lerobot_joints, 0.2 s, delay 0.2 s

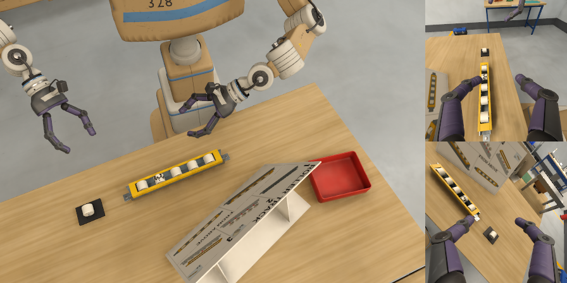R joints 106 92 -101 129 -42 -9 153, 439 -368 264, 74 33 -59, 65 -59 48, 75, tips 0 -49 146, 0 43 147. L joints 64 11 -51 75 -64 2 140, 447 -79 220, 2 -87 -50, -100 -4 2, 61, tips 0 44 147, 0 -34 146. Torso joints 569. Base. Camera 943 -119 1024, -46 10 -88, 27 96 -4
{"right_j1.pos": 106.1, "right_j2.pos": 91.6, "right_j3.pos": -100.6, "right_j4.pos": 128.8, "right_j5.pos": -41.6, "right_j6.pos": -9.0, "right_j7.pos": 153.4, "right_grip.pos": 60, "right_thumb_x.pos": 0.0, "right_thumb_y.pos": -48.8, "right_thumb_z.pos": 145.9, "right_index_x.pos": 0.0, "right_index_y.pos": 43.2, "right_index_z.pos": 146.9, "left_j1.pos": 63.9, "left_j2.pos": 10.8, "left_j3.pos": -51.0, "left_j4.pos": 75.3, "left_j5.pos": -64.4, "left_j6.pos": 1.9, "left_j7.pos": 140.2, "left_grip.pos": 49, "left_thumb_x.pos": 0.0, "left_thumb_y.pos": 44.1, "left_thumb_z.pos": 146.8, "left_index_x.pos": 0.0, "left_index_y.pos": -33.8, "left_index_z.pos": 145.9, "t1.pos": 568.6, "forward.pos": 0.0, "left.pos": 0.0, "turn_left.pos": 0.0}

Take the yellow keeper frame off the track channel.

{"right_j1.pos": 108.7, "right_j2.pos": 69.0, "right_j3.pos": -105.5, "right_j4.pos": 123.7, "right_j5.pos": -45.8, "right_j6.pos": -29.9, "right_j7.pos": 158.2, "right_grip.pos": 60, "right_thumb_x.pos": 0.0, "right_thumb_y.pos": -47.1, "right_thumb_z.pos": 146.3, "right_index_x.pos": 0.0, "right_index_y.pos": 45.7, "right_index_z.pos": 146.8, "left_j1.pos": 73.8, "left_j2.pos": -4.1, "left_j3.pos": -58.0, "left_j4.pos": 48.1, "left_j5.pos": -59.1, "left_j6.pos": 2.6, "left_j7.pos": 134.4, "left_grip.pos": 60, "left_thumb_x.pos": 0.0, "left_thumb_y.pos": 47.0, "left_thumb_z.pos": 146.1, "left_index_x.pos": 0.0, "left_index_y.pos": -45.7, "left_index_z.pos": 146.9, "t1.pos": 568.6, "forward.pos": 0.0, "left.pos": 0.0, "turn_left.pos": 0.0}
